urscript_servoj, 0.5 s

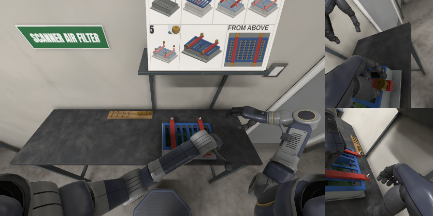R joints 62 38 -21 77 76 -106 -73, 453 -378 181, 21 31 -93, 53 76 38, 65, tips 15 7 124, 21 86 126, 4 87 125, -12 87 122, -28 89 109. L joints -50 31 -15 82 1 -76 10, 335 -242 102, 0 0 -100, -57 82 0, 4, tips -2 -33 124, 31 -61 125, 6 -45 69, -10 -42 62, -21 -41 56. Torso joints 686. Base. Head 0 49. Camera 111 -3 685, 66 0 -75, 0 -100 0
servoj([1.0896, 0.6589, -0.3588, 1.3506, 1.3294, -1.8533, -1.2666]) # right
rq_move(84) # right
set_thumb([0.015, 0.007, 0.124]) # right
set_index([0.021, 0.086, 0.126]) # right
set_middle([0.004, 0.087, 0.125]) # right
set_ring([-0.012, 0.087, 0.122]) # right
set_little([-0.028, 0.089, 0.109]) # right
servoj([-0.8710, 0.5359, -0.2594, 1.4395, 0.0228, -1.3203, 0.1742]) # left
rq_move(243) # left
set_thumb([-0.002, -0.033, 0.124]) # left
set_index([0.031, -0.061, 0.125]) # left
set_middle([0.006, -0.045, 0.069]) # left
set_ring([-0.010, -0.042, 0.062]) # left
set_little([-0.021, -0.041, 0.056]) # left
set_torso([0.686])
set_base([0.000, 0.000, 0.0000])
set_head([0.0010, 0.8496])

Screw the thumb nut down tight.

set_thumb([0.015, 0.006, 0.124]) # right
set_ring([-0.013, 0.087, 0.122]) # right
servoj([-0.8709, 0.5358, -0.2593, 1.4399, 0.0235, -1.3204, 0.1734]) # left
rq_move(216) # left
set_thumb([0.015, -0.027, 0.124]) # left
set_index([0.016, -0.066, 0.125]) # left
set_ring([-0.010, -0.042, 0.061]) # left
set_base([0.000, 0.000, 0.0002])
